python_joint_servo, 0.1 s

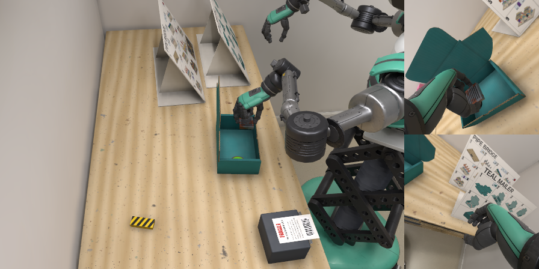R joints 59 36 -41 108 54 -93 21, 514 -112 211, -10 -6 -99, 88 46 -11, 28, tips 15 25 124, 21 68 125, 4 68 125, -13 69 122, -28 71 110. L joints 94 68 -101 131 46 -96 95, 418 275 130, -10 16 -98, -84 -54 0, 27, tips 15 -19 124, 15 -76 125, 6 -45 63, -10 -42 56, -22 -42 51. Torso joints 269. Base. Camera 63 1103 1001, 37 -57 -73, -83 -56 2
right.servo_j([1.038, 0.622, -0.716, 1.883, 0.938, -1.619, 0.369])
right.gripper.move(0.028)
right.move_thumb(0.015, 0.025, 0.124)
right.move_index(0.021, 0.068, 0.125)
right.move_middle(0.004, 0.068, 0.125)
right.move_ring(-0.013, 0.069, 0.122)
right.move_little(-0.028, 0.071, 0.110)
left.servo_j([1.640, 1.180, -1.759, 2.294, 0.798, -1.674, 1.654])
left.gripper.move(0.027)
left.move_thumb(0.015, -0.019, 0.124)
left.move_index(0.015, -0.076, 0.125)
left.move_middle(0.006, -0.045, 0.063)
left.move_ring(-0.010, -0.042, 0.056)
left.move_little(-0.022, -0.042, 0.051)
torso.move(0.269)
base.move(0.000, 0.000, 0.000)

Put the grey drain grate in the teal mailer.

right.servo_j([1.037, 0.622, -0.716, 1.885, 0.939, -1.620, 0.371])
right.move_thumb(0.015, 0.026, 0.124)
right.move_little(-0.027, 0.071, 0.110)
left.servo_j([1.624, 1.065, -1.739, 2.219, 0.816, -1.700, 1.691])
left.gripper.move(0.011)
left.move_thumb(0.016, -0.032, 0.122)
left.move_index(0.017, -0.062, 0.123)
left.move_ring(-0.010, -0.041, 0.057)
left.move_little(-0.021, -0.042, 0.051)
